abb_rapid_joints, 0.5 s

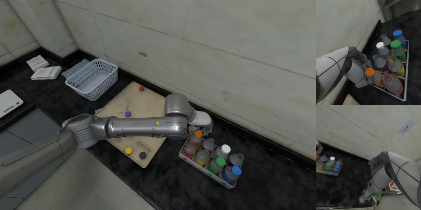R joints 81 56 -44 100 -113 96 -126, 631 -152 1206, 0 0 -100, 100 0 0, 104, tips 9 -10 133, 25 112 135, 7 113 135, -11 113 131. L joints 42 36 -36 91 43 -66 19, 746 200 892, 1 -3 -100, -91 42 -2, 26, tips 15 -28 134, 26 -69 135, 7 -71 135, -12 -46 60. Torso joints 745. Base. Camera 451 71 1470, 33 50 -80, 81 -58 -3
T_ROB_R: MoveAbsJ [81.4,56.4,-43.8,100.3,-113.0,96.4,-125.8], vmax, fine, tool0;
T_ROB_R: g_MoveTo 103.7;
T_ROB_R: Set_thumb [8.8,-9.9,133.1];
T_ROB_R: Set_index [24.9,112.2,134.9];
T_ROB_R: Set_middle [6.5,112.7,135.3];
T_ROB_R: Set_ring [-11.4,113.1,131.4];
T_ROB_L: MoveAbsJ [41.9,36.5,-35.8,91.4,43.4,-66.4,19.1], vmax, fine, tool0;
T_ROB_L: g_MoveTo 26.0;
T_ROB_L: Set_thumb [14.8,-27.7,133.8];
T_ROB_L: Set_index [25.7,-68.8,135.4];
T_ROB_L: Set_middle [6.9,-71.0,135.3];
T_ROB_L: Set_ring [-11.6,-46.2,60.0];
Set_torso [745.4];
Set_base [0.0,0.0,0.0];

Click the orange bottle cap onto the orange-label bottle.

T_ROB_R: MoveAbsJ [81.4,56.3,-43.9,99.9,-113.1,96.3,-126.0], vmax, fine, tool0;
T_ROB_L: MoveAbsJ [41.3,35.9,-36.2,90.3,42.9,-65.2,18.6], vmax, fine, tool0;
T_ROB_L: g_MoveTo 10.8;
T_ROB_L: Set_thumb [16.8,-55.7,124.8];
T_ROB_L: Set_index [22.9,-54.4,130.3];
T_ROB_L: Set_middle [6.6,-57.3,129.1];
Set_base [-0.1,0.0,0.0];
